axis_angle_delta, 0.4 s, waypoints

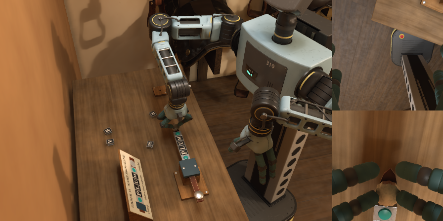R 398 -145 67, -4 -19 -98, -98 22 0, 14, tips 19 -15 109, 19 15 109, -19 17 110, -19 -17 110. L 399 260 269, 0 0 -100, 0 -100 0, 112, tips 19 66 131, 19 -66 131, -19 -66 131, -19 66 131. Base. Camera 924 654 1071, -38 -61 -70, -84 54 -1

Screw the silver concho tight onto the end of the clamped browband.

right position: -1.6 1.6 -0.2; rotation: -0.01 0.01 -1.00 62.0; gripper: 1.4; thumb: 0.0 0.0 0.0; index: 0.0 0.0 0.1; middle: 0.0 -0.8 -0.5; ring: 0.0 0.8 -0.5
left position: 0.1 0.1 0.0; rotation: 0.18 0.98 0.01 0.1
base: 0.0 0.0 0.0
